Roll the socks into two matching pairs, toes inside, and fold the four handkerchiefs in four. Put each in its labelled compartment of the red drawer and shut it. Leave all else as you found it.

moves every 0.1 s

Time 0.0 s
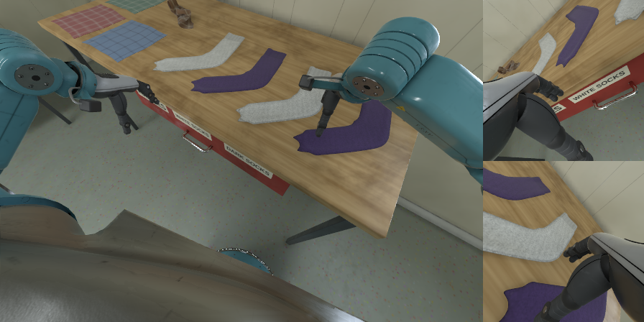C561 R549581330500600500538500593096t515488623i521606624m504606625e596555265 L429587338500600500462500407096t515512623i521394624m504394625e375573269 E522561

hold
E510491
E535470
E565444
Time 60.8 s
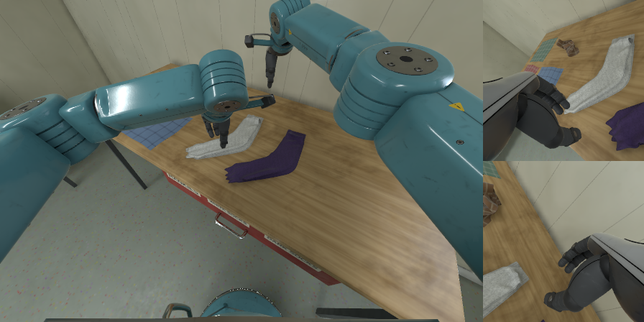C550 R522568400500600507509494599048t515516624i522578625m504578625e542529304 L482580340500600500547500411036t515479624i521428625m504427625e423545305 E500550

hold
hold
hold
hold
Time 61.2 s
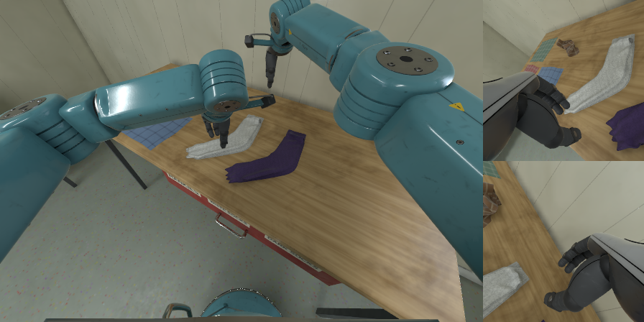C550 R522568400500600507509494599048t515516624i522578625m504578625e542529304 L482580340500600500547500411036t515479624i521428625m504427625e423545306 E500550

L497500500i500499500
R500500496500503500500 L486502500500501500500e484492497
R501502490499507500500 L473504500500502500500t500501500i500498500m500499500e468484493
R501504486499509500500 L462504500500502500500e458477488
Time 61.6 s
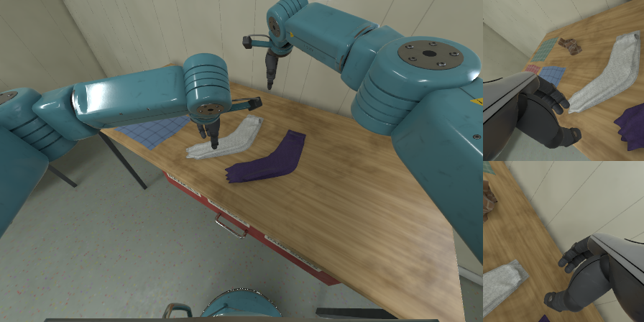C550 R522569398500600506516494599048t515516624i522578625m504578625e548528305 L474581340500600500545500411038t515479624i521427625m504427625e416542304 E500550

R500505484499509501500 L456505500500503500500t500502500i500498500m500498500e454476483
R500505483499509501500 L452506500500503500500e451486478
R500506483499510500500i500499500 L450506500499504500500t500502500i500498500m500498500e452497474
R499507483499511500500 L447506501499504500500t500502500i500499500e452503469
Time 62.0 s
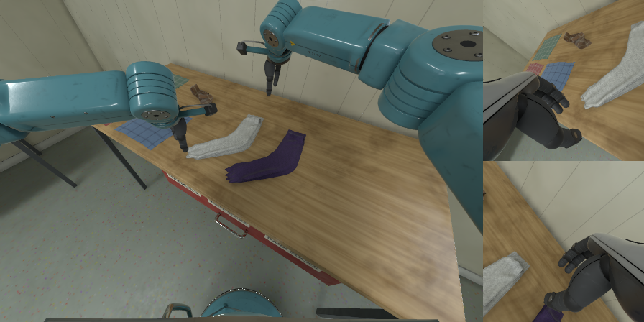C550 R522571390501600505530495595048t515516624i522578625m504578625e557526305 L453583340500600500540500408041t515481624i521425625m504425625e396536295 E500550

R498509481499512500500 L445507501500503500500t500502500i500498500m500498500e455504465
R497510480499513500500 L445507500500503500500t500502500e457504461
R496510480498513501500t500501500 L445506500500504500500t500502500i500498500m500498500e463503460
R496512480498513501500m500499500 L446507500500504500500t500502500e467503459
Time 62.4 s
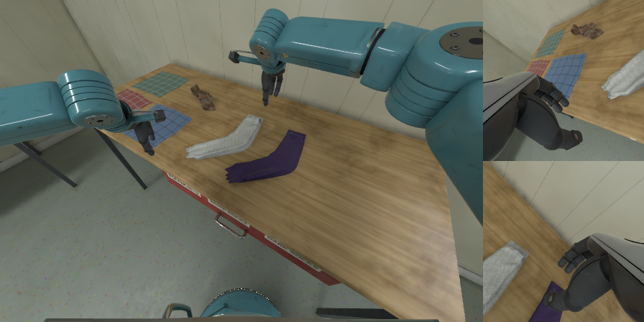C550 R521575382500600504548497588047t515516624i522578625m504578625e559525305 L430586340500600500535500406045t515483624i521423625m504423625e378538280 E500550

R496513479499513500500 L448507501500503500500t500502500i500498500m500498500e473503461
R495514478499513500500 L451506501500503500500i500499500e478502463
R494515478498514501500 L455505500500503500500t500502500i500499500
R493516478498514501500 L460505500500503501500i500499500m500499500
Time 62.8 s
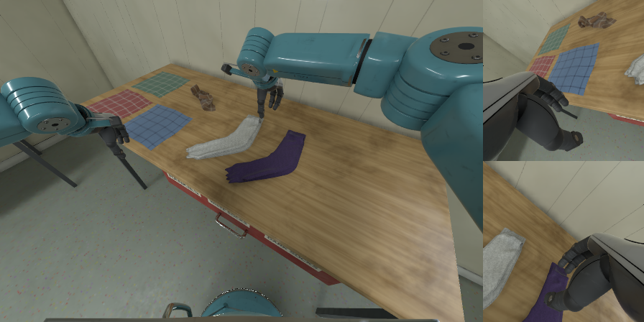C550 R518582373500600502564498577046t515516624i522578625m504577625e558526305 L410589341500600500530500405049t515485624i521421625m504421625e368539264 E500550

R493517478498514500500 L466505500
R493517478498513500500 L479502501500501500500
R493517477499513500500 L493500500
R492518477499514500500
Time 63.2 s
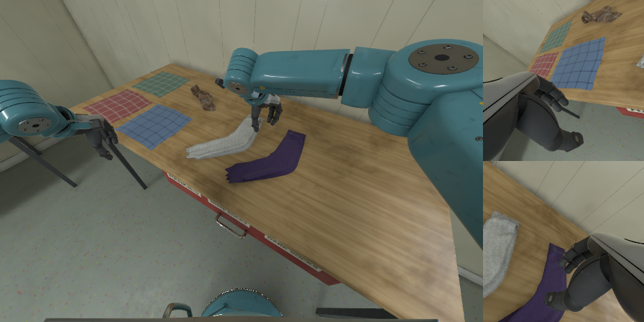C550 R515589363500600501578499562046t515516624i522578625m504577625e555529305 L402590341500600500529500404050t515486624i521421625m504421625e365539258 E500550

R490519478499514500500 L501500500
R487519480499513500500
R485521481500512499500e481518500
R483521482500512499500e480526499
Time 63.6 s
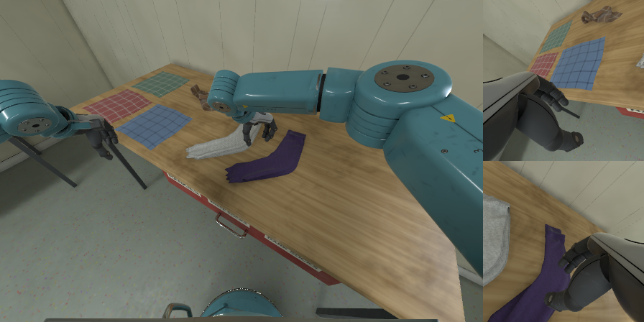C550 R509597354501600501589499546046t515516624i522578625m504577625e549534305 L402590341500600500529500404050t515486624i521421625m504421625e365539258 E500550

R481522483500512499500e479530496
R479522484500511499500e474526494
R479523484500510499500
R479522486500510500500
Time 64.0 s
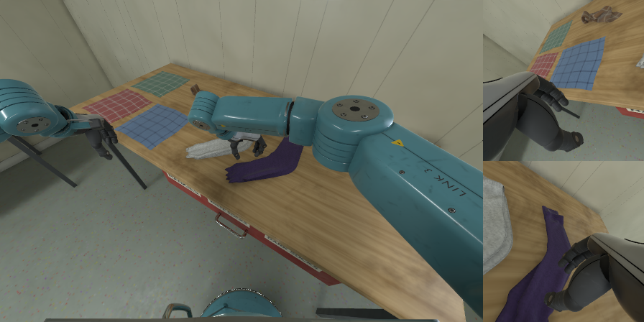C550 R501607348502600500595498531046t515516624i522578625m504577625e538545303 L402590341500600500529500404050t515486624i521421625m504421625e365539258 E500550

R480521487500510500500
R482519488501509499500
R484516489501507499500
R490510493500504500500
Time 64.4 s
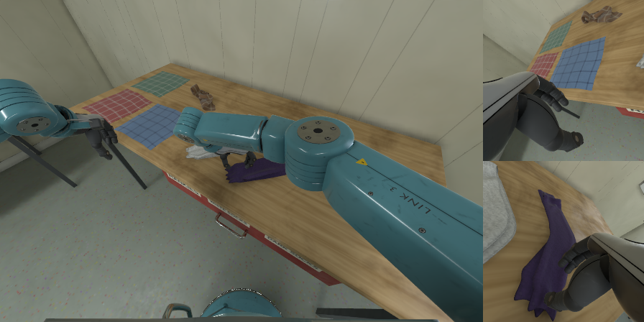C550 R493614343503600500598497519046t515516624i522578625m504577625e526551298 L402590341500600500529500404050t515486624i521421625m504421625e366539258 E500550

hold
hold
hold
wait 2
R500500501
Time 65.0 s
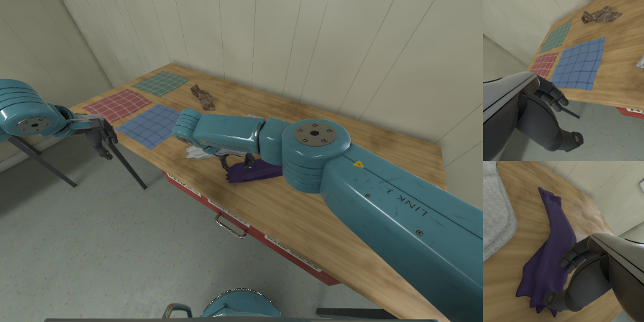C550 R493615343503600500598497519046t515516624i522578625m504577625e525552298 L402590341500600500529500404050t515486624i521421625m504421625e365539258 E500550

hold
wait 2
E495498
E485494
E477491
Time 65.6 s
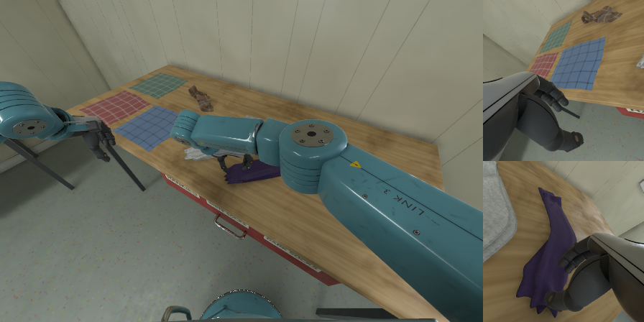C549 R491615342503600500598497521046t515516624i522578625m504577625e523552298 L400590338500600500531500405050t515486624i521421625m504421625e365540255 E499549

E481493
hold
hold
hold
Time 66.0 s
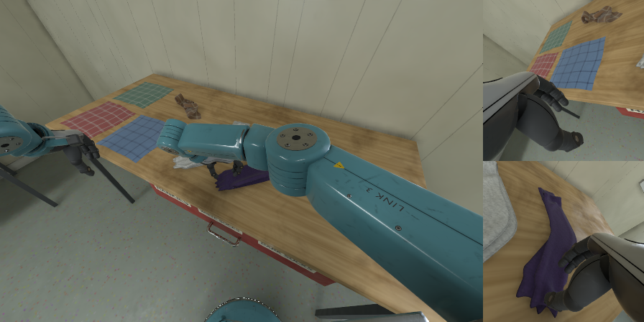C548 R483615342503600500596497527046t515516624i522578625m504577625e519552299 L393590332500600500537500407050t515486624i521421625m504421625e364540246 E495548

hold
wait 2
R500505501
R501509501
R501511500
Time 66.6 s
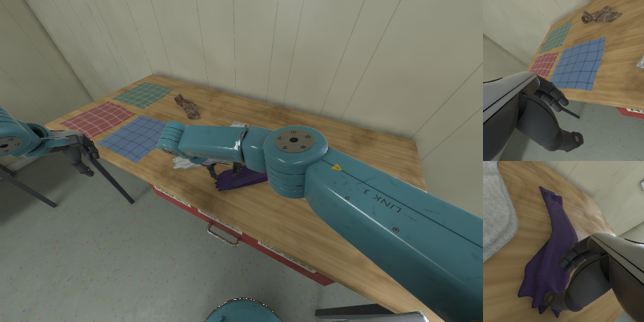C548 R483617342502600500596497527046t515516624i522578625m504577625e518553299 L393590332500600500537500407050t515486624i521421625m504421625e364540246 E495548

R502511500
R502511500e498510497
R502511501501500499500e498511495
R502512500
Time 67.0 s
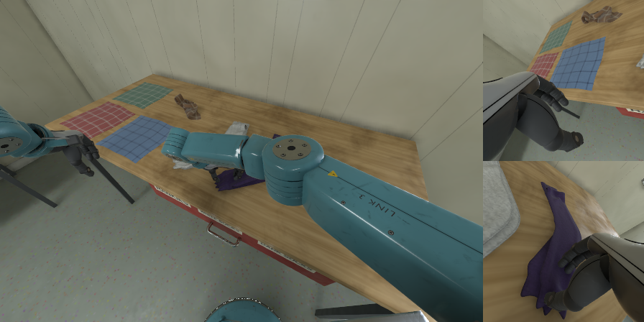C548 R484622342503600501596497527046t515516624i522578625m504577625e518557297 L393590332500600500537500407050t515486624i521421625m504421625e364540246 E495548

R501511500
hold
R500502500
Rt500502500i500498500m500498500
Rt501506500i499497500
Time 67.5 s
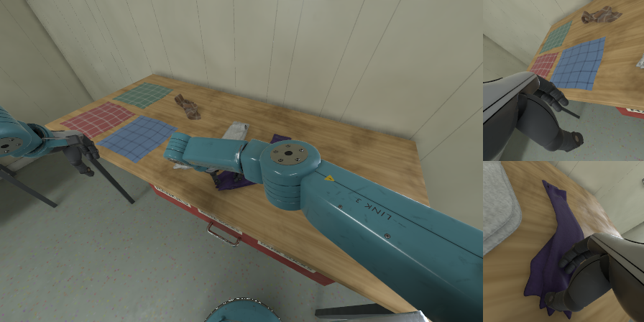C548 R485624342503600501596496527046t515516624i522577625m504577625e517559297 L393590332500600500537500407050t515486624i521421625m504421625e364540246 E495548

Rt502517497i499490499m500494499
Rt503528493i499483497m500491498
Rt502527492i500482496m500489497
Rt501515496i500489498m500492499
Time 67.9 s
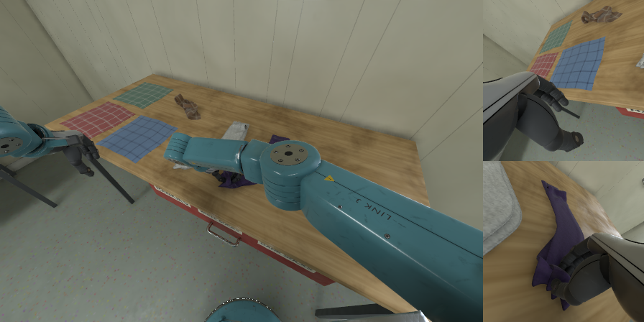C548 R485625342503600501596496527009t517541619i521562623m504568623e517559297 L393590332500600500537500407050t515486624i521421625m504421625e364540246 E495548

Rt500502500i500496499
Rt499496502i500500501m500500501
Rt498488504i500505502m500504502
Rt498483505i500509503m500506502
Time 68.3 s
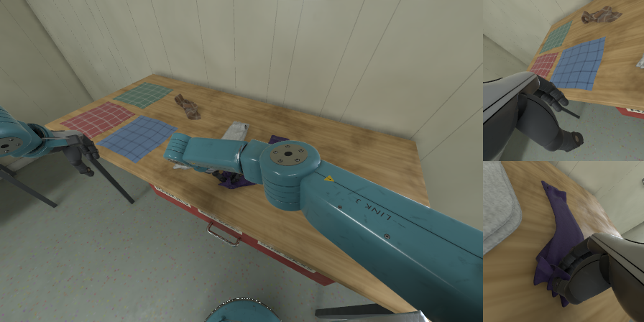C548 R485625342504600501596496527011t516538621i521562624m504565624e517559297 L393590332500600500537500407050t515486624i521421625m504421625e364540246 E495548

Rt499484504i500509502m500506502
Rt499487502i500508501m500505501
Rt500490501i501506501m500504501
Rt500491500i501504500
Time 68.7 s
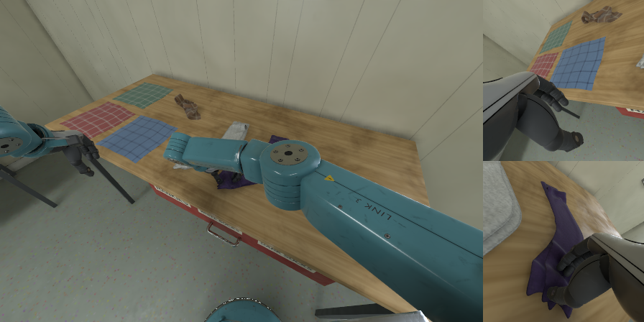C548 R485624342503600501596496527033t515524624i521571626m504571625e517559297 L393590332500600500537500407050t515486624i521421625m504421625e364540246 E495548

Rt500498500i500499500m500498500
Rt500508499i500495499
Rt501519497i499489498m500495499
Rt503528492i499484495m500492497
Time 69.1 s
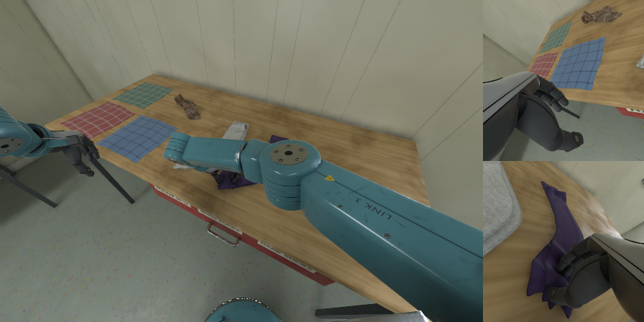C548 R485624342503600501596496527025t515528623i521567625m504569625e517559297 L393590332500600500537500407050t515486624i521421625m504421625e364540246 E495548

Rt503529489i499482494m500490496
Rt502517493i500488496m500493498
Rt501507498i500494499m500498500
Rt500504500i500495500
Rt500503499
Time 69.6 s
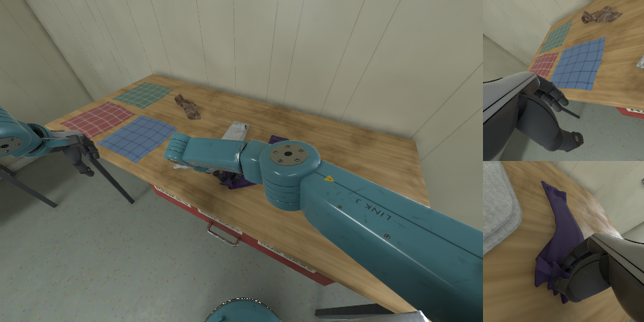C548 R485625342504600501596496527005t516541621i521560624m504562623e517559297 L393590332500600500537500407050t515486624i521421625m504421625e364540246 E495548

Rt501508498i500492498m500496500
Rt501507498i500493498
Rt501515495i500488496m500494499
Rt501517493i499486495m501494498
Rt503526486i499479491m501490496
Rt503525487
Rt503527486m500490496
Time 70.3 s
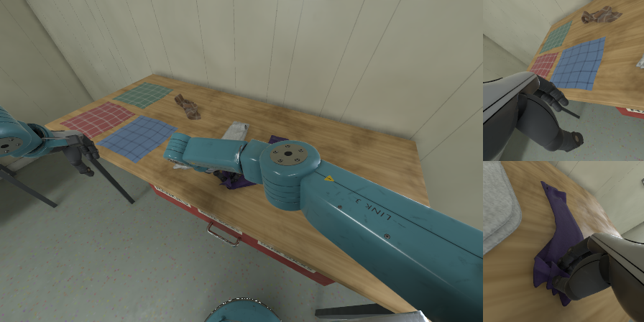C548 R485625342504600501596496527002t518542622i525559624m505560624e517559297 L393590332500600500537500407050t515486624i521421625m504421625e364540246 E495548

Rt502528485i495479491m500489496
hold
Rt502528484m501489495
Rt503527485i490483492m501489495
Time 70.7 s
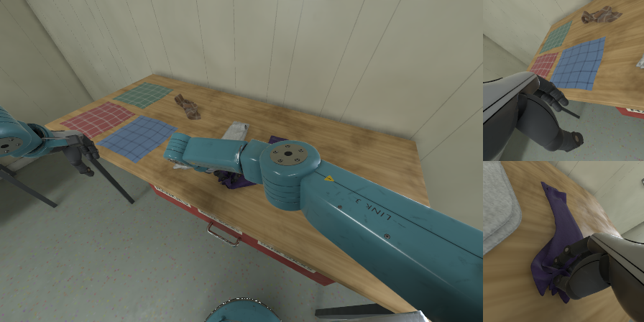C548 R485625342504600501596496527000t516544621i530555624m504558624e517559297 L393590332500600500537500407050t515486624i521421625m504421625e364540246 E495548

hold
Rt504527485i491482492
Rt505527485i492480491m500488495
Rt505527485i494479490
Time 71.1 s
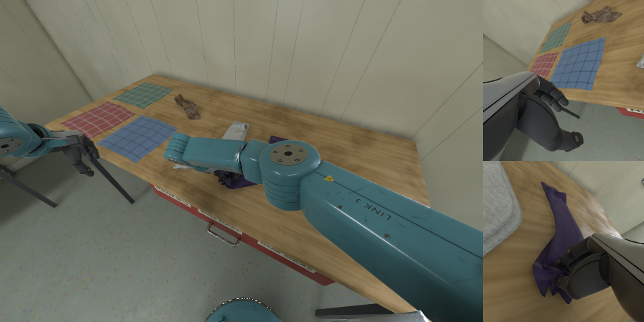C548 R485624342504600501596496527000t514545621i525557625m504559624e517559297 L393590332500600500537500407050t515486624i521421625m504421625e364540246 E495548

hold
Rt506528484i495478489
Ri498477489
hold
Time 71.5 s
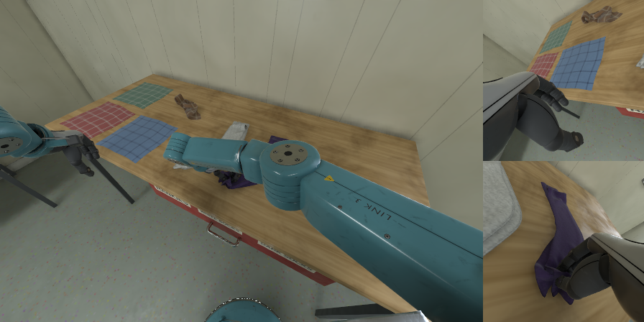C548 R485624342504600501596496527000t512545621i521557625m503559624e517559297 L393590332500600500537500407050t515486624i521421625m504421625e364540246 E495548

hold
R502499501498500503500
R503495501498500507500
R505491502497500510500
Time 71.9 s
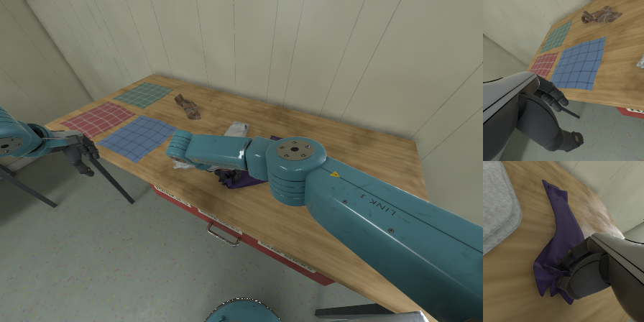C548 R485624342499600500596501527000t513545621i523557625m504559625e521558299 L393590332500600500537500407050t515486624i521421625m504421625e364540246 E495548

R506488502497500510500
R506487502497500511500
R506487502497500511500
R505489502496500510500
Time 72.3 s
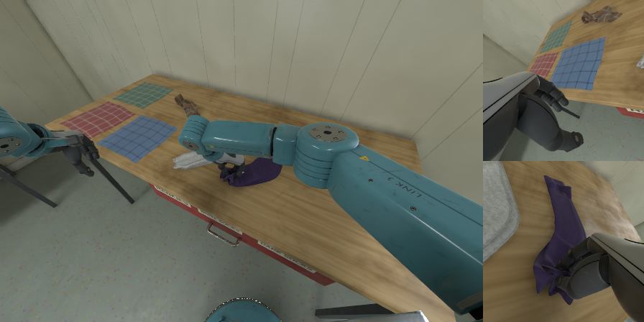C548 R487618343483599496595517527000t513545621i523557625m504559625e534555306 L393590332500600500537500407050t515486624i521421625m504421625e364540246 E495548

R504490501497500509500
R503494501498500505500
R502498501499500502500
R500500500
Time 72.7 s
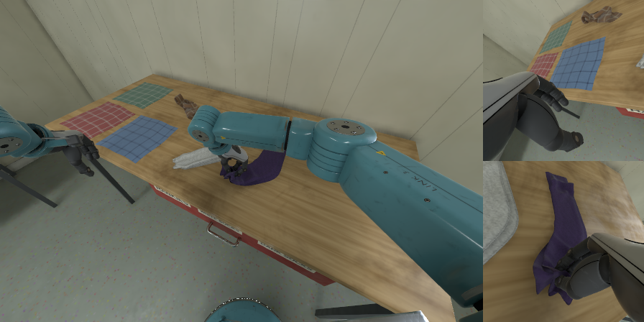C548 R488615343475597493593526527000t513544621i523557625m504559625e540554307 L393590332500600500537500407050t515486624i521421625m504421625e364540246 E495548

hold
hold
hold
R503500501499500503500
R506500502498500507500
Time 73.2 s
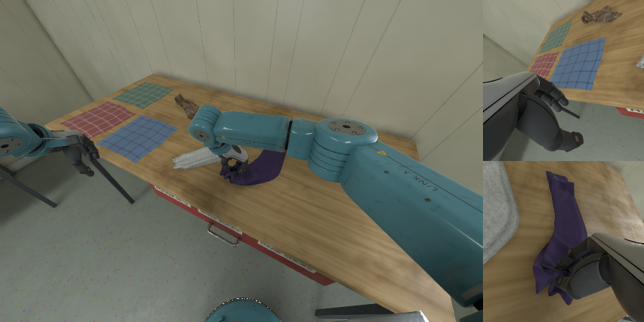C548 R488615343474596492592527527000t513544621i523557625m504559625e541555308 L393590332500600500537500407050t515486624i521421625m504421625e364540246 E495548

R509501503497500510500
R510501503497500511500
R510501503496500512500
R510501503496500513500
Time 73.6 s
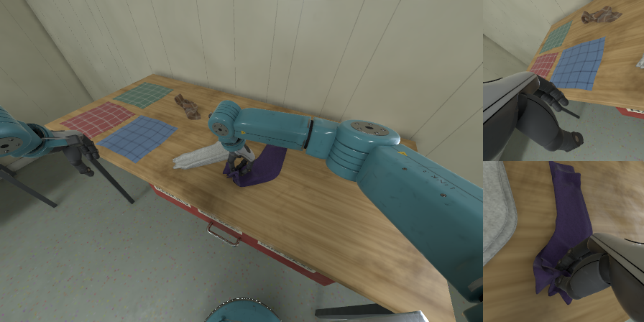C548 R491616344459590488587543525000t513544621i523557625m504559625e552556309 L393590332500600500537500407050t515486624i521421625m504421625e364540246 E495548

R511501503496500514500
R512501503496500514500
R511503503496500513500
R511506503496500513500
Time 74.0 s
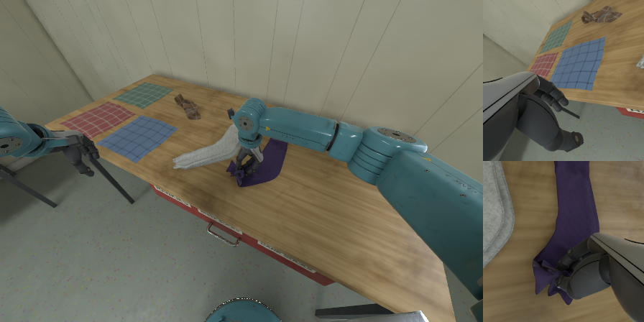C548 R495616345442580484577560522000t513544622i523557625m504558625e564560307 L393590332500600500537500407050t515486624i521421625m504421625e364540246 E495548

R511510503496500512500
R510511503497500512500
R508511503497500511500
R507510502497500509500
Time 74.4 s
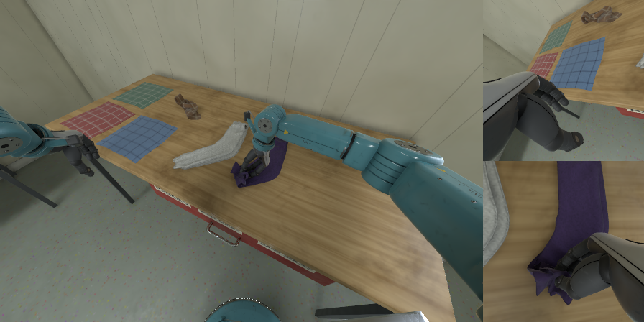C548 R499620346429568480565574519000t513544622i523556625m504558625e573565304 L393590332500600500537500407050t515486624i521421625m504421625e364540246 E495548

R504506502
R502502501m501488495
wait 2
Rt507530484
Rm501487494
R500501499
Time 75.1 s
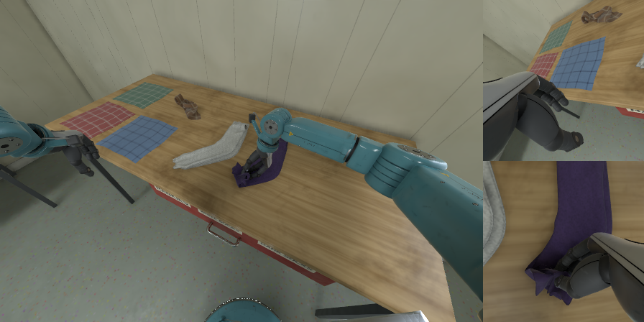C548 R500621347426564479562576518000t513544622i523557625m504558625e574566303 L393590332500600500537500407050t515486624i521421625m504421625e364540246 E495548

Rt507530483i496477489
hold
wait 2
R502501501t506530483
R503501501t505521490i497483493m500490496
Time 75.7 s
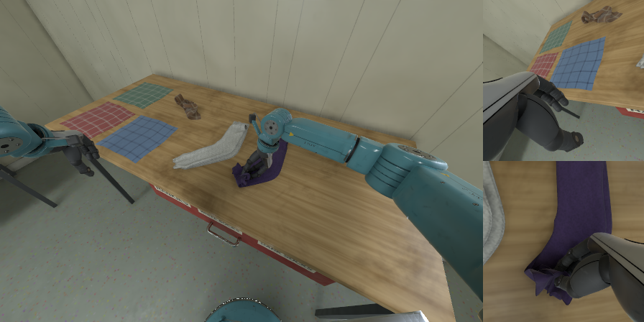C548 R501621347426564479562576518000t513544622i523556625m505558625e574566303 L393590332500600500537500407050t515486624i521421625m504421625e364540246 E495548

R504501501t503504499i497494498m500496499
R503501501t502492502i498502500m500501500
R503501501t502489502i498504500m500503500
R503499501i499502500m500502500
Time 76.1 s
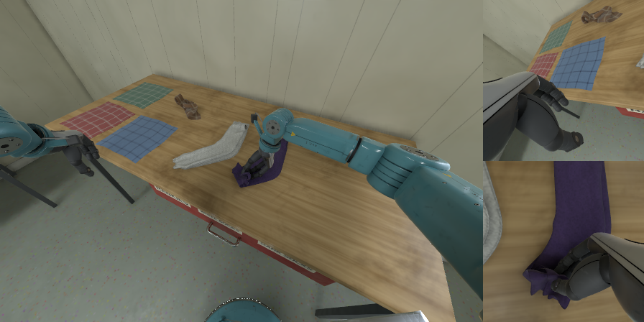C548 R502621347426564479562577518008t515535624i521559625m504558625e575566303 L393590332500600500537500407050t515486624i521421625m504421625e364540246 E495548

R504498501t501490501i499505500m500506501
R504498501t500497500i500502500
R503498501t500497500i500505500m500509501
R503498501t500500499i500502500m499507500
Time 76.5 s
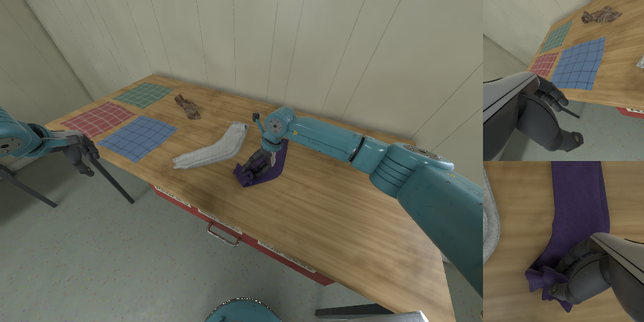C548 R503620347426564479562576518019t515530625i521563625m504564625e576566303 L393590332500600500537500407050t515486624i521421625m504421625e364540246 E495548

R503498501t500497500i500505500m499509500
R503498501t500498500i500502500
R503498501t500495500i500505500m500509500
R504497501t500497500i500502500m500507501
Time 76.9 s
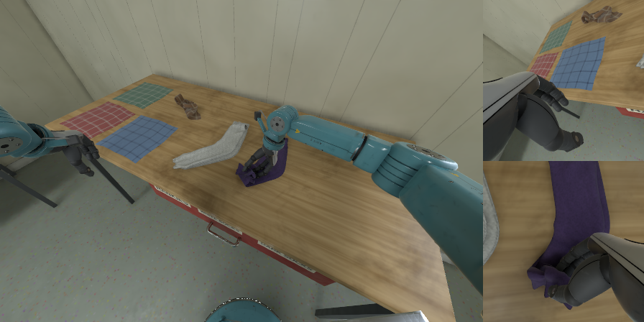C548 R505619348427565479562576518028t515526624i521568625m504570624e577565303 L393590332500600500537500407050t515486624i521421625m504421625e364540246 E495548

R505495502501500498500t500496500i500504500m500508501
R506493502502500496500t500497500i500503500
R506492502502500495500t500497500i500503500m501505500
R506491502501500494500t500497500i500503500m501500500
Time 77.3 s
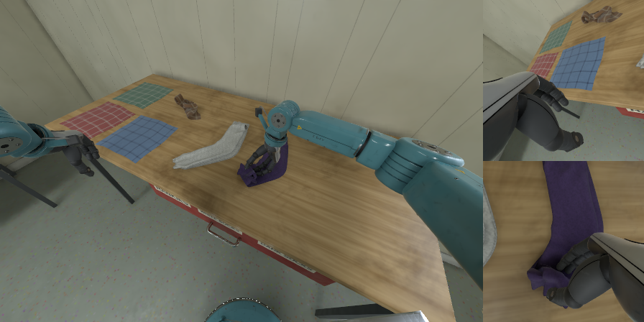C548 R507617348430569481566572519037t515523624i521571625m504578625e578563303 L393590332500600500537500407050t515486624i521421625m504421625e364540246 E495548

R506491502501500494500t500497500m500497500
R506491502502500494500t500497500i500502500m500497500
R506492501502500494500
R506492502501500495500i500501500
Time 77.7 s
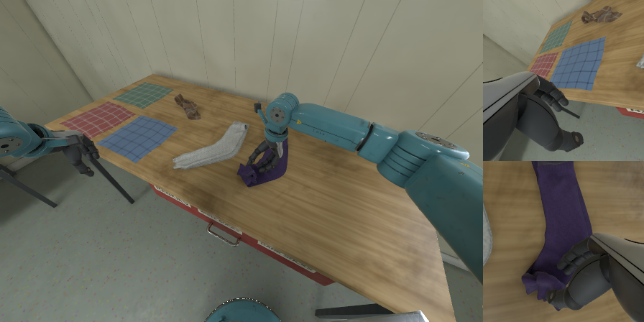C548 R510613349437575482573566521039t515520624i521574625m504575625e578559305 L393590332500600500537500407050t515486624i521421625m504421625e364540246 E495548

R504495501501500497500
hold
R500500500
hold
hold
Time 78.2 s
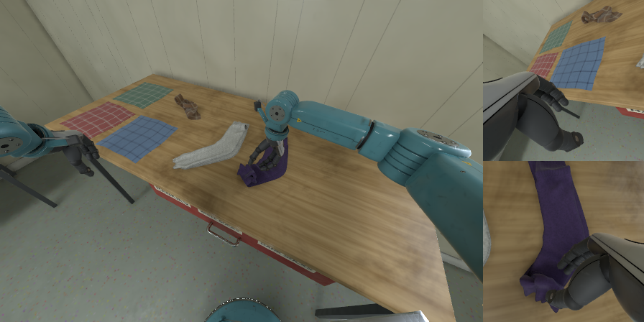C548 R511612349438577483574564521040t515520624i521574625m504575625e578558305 L393590332500600500537500407050t515486624i521421625m504421625e364540246 E495548

R494493499500499498500t500499500i500501500
R489485498501498495500t500497500i500503500m500502500
R485480497502498494500t500494500i500506500m500505500
R484480496502498493500t500498500i500502500m500502500
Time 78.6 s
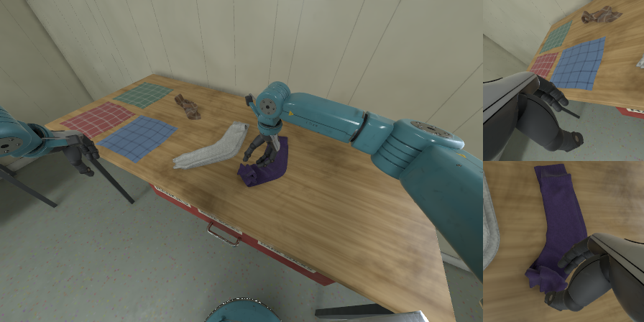C548 R507606349444581483577559524047t515516624i521578626m504578625e573555307 L393590332500600500537500407050t515486624i521421625m504421625e364540246 E495548

R483482496502498492500t500494500i500506500m500506500
R481486496502498492500t500498500i500502500m500502500
R479492494503498492500t500494500i500505500m500506500
R478497493503499491500
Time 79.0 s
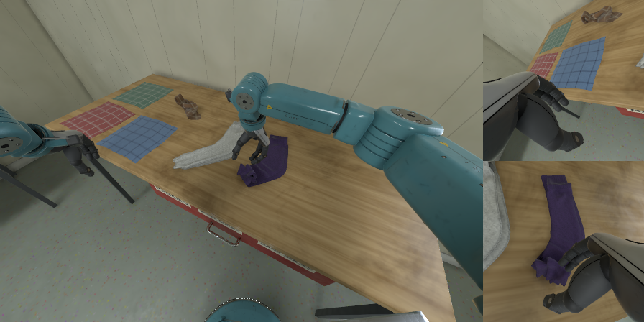C548 R499601347455588485583548528056t515512624i521582626m504582625e563550310 L393590332500600500537500407050t515486624i521421625m504421625e364540246 E495548

R476500493503499491500i500503500e468489502
R474502491503500490500
R474503491504500490500
R476504491504500490500
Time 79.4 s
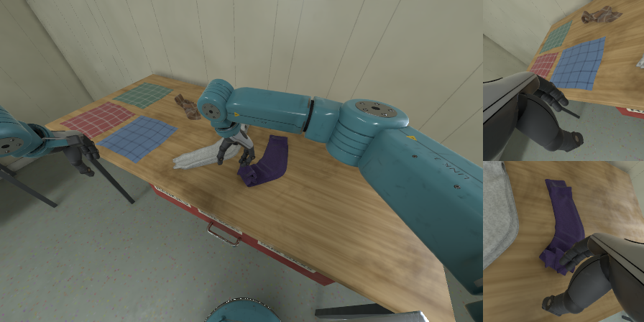C548 R489603343468594489589534530060t515510624i521584626m504584625e548547310 L393591332500600500537500407050t515486624i521421625m504421625e364540246 E495548

R479505492504500491500
R482506493503500491500
R487508495503500491500
R491509497503500491500
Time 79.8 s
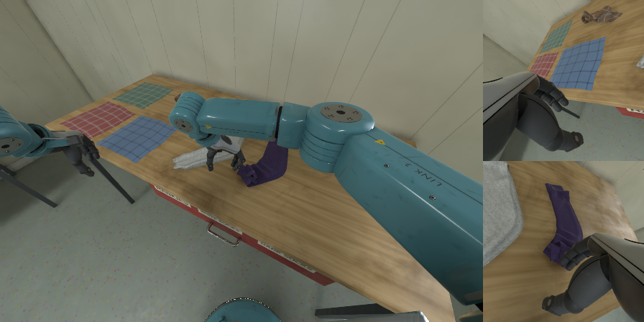C548 R482606341481598493593520532060t515510624i521584626m504584625e534547307 L393591332500600500537500407050t515486624i521421625m504421625e364540246 E495548

R494512498503500492500
R495516498503500493500
R496517499503500494500
R498516500502500495500
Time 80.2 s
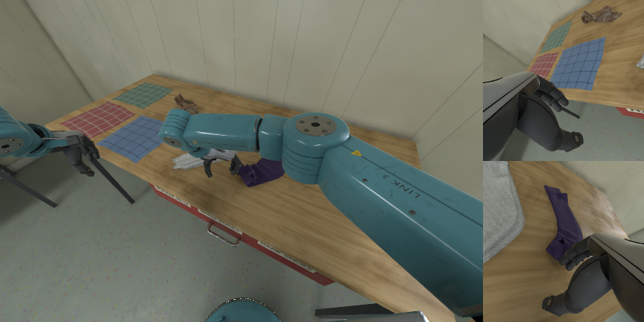C548 R481612340491600497594509532060t515510624i521584626m504584625e526550303 L393591332500600500537500407050t515486624i521421625m504421625e364540246 E495548

R499510500501500497500
hold
hold
hold
R505501501
